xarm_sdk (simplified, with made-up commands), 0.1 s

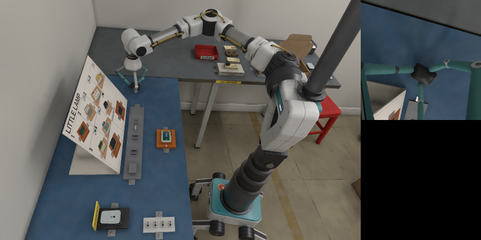R 687 -297 12, 0 0 -100, -100 6 0, 40, tips 0 -25 167, 24 13 167, -24 13 168. Base. Camera 393 627 864, 1 -67 -74, -98 -15 12
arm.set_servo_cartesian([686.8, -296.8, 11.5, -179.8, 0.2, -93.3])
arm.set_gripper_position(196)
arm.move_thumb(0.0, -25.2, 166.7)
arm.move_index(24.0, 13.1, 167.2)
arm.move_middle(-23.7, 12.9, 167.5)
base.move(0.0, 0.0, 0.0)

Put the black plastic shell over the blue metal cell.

arm.set_servo_cartesian([676.9, -286.1, 15.9, -179.9, 0.3, -96.3])
arm.set_gripper_position(124)
arm.move_thumb(0.0, -23.6, 165.8)
arm.move_index(19.3, 11.7, 165.5)
arm.move_middle(-19.7, 10.9, 165.5)
base.move(0.0, 0.1, 0.0)
